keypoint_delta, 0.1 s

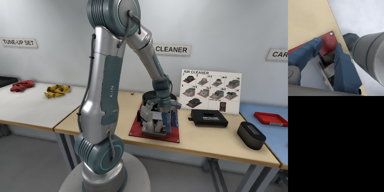R 142 468 547, 21 94 -26, -78 0 -63, 40. Base. Camera 536, 1 45 89, 100 -2 0

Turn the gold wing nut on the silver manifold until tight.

R500501500497499490491498497 B500500500
